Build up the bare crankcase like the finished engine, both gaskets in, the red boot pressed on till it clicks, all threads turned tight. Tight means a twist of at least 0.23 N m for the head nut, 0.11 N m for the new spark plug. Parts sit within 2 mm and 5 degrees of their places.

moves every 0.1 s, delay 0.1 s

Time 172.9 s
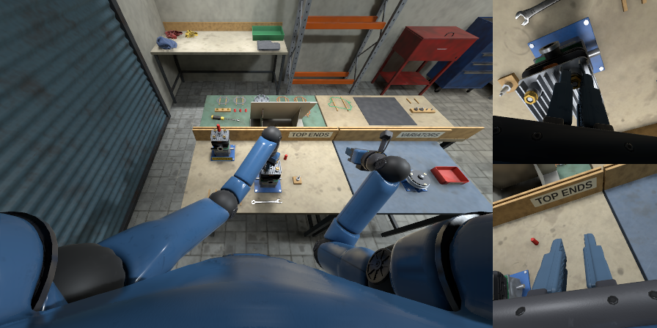C556 R609635356513562578599500484024e567652262 L524677361500600499422501563012e480630296 E500556

L500499500501557500500
L500499500500557499500
L500499500500557499500
L500499500500557500500
L500499500500557500500
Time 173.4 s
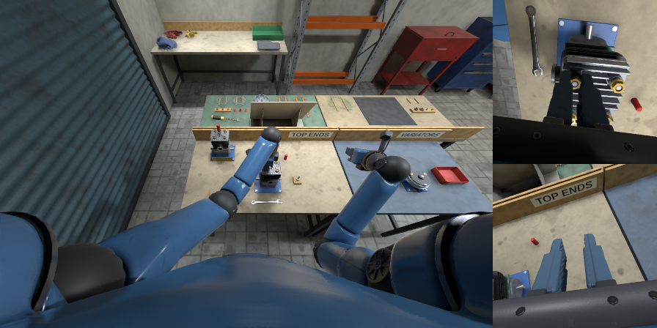C556 R609635356513562578599500484024e567652262 L524677361500600499520500598012e480630296 E500556

L500499500501557500500
L500499500501557499500
L500499500500557499500
L500499500500557500500
L500499500500556500500
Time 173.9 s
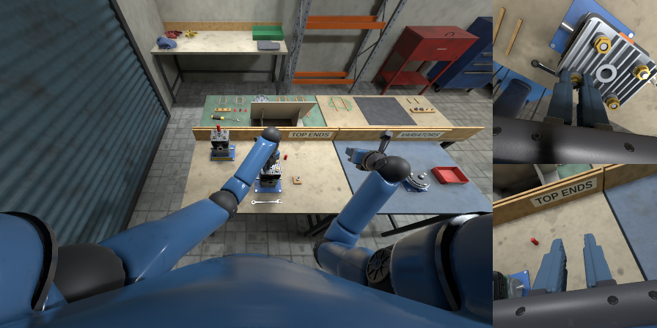C556 R609635356513562578599500484024e567652262 L524677361500600499596500528012e480630296 E500556

L500499500500552500510
L500499500500533500507
hold
hold
hold
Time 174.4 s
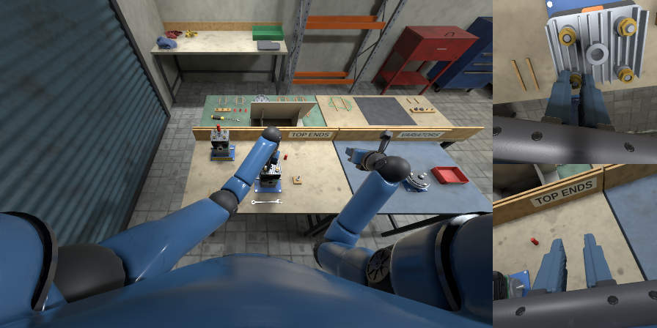C556 R609635356513562578599500484024e566652262 L525677361500600499594500467021e480630296 E500556

L500500499500500500500
L500500499500497500500
L500500500500476500500
L500500500500454500500
L500500500500445500500
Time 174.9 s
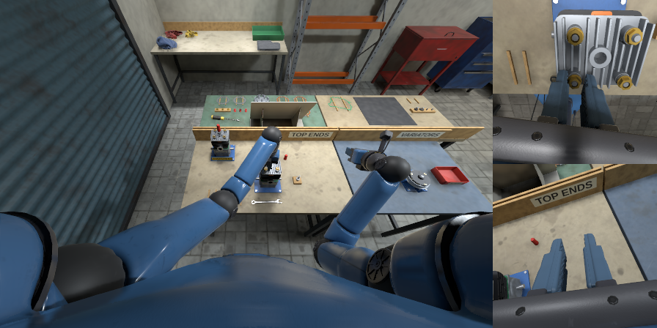C556 R609635356513562578599500484024e566652262 L525677361500600499600500492019e480630296 E500556

L499500499500443500500
L499499499500443500500
L500499500500443500500
L500500500500443501500
L500500500500443501500
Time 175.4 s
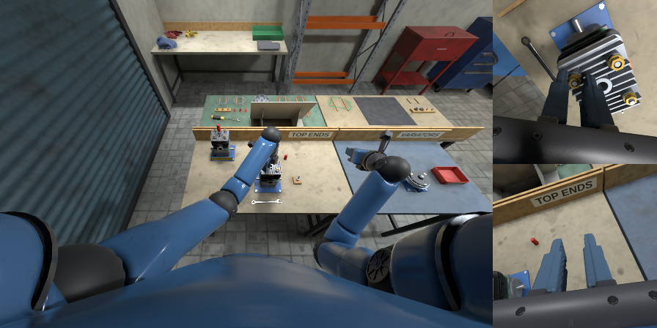C556 R609635356513562578599500484024e567652262 L525677361500600500554500584019e480630296 E500556

L500500500500443500500
L500500500500443500500
L500500500500443500500
L500499500500443500500
L500499499500443500500
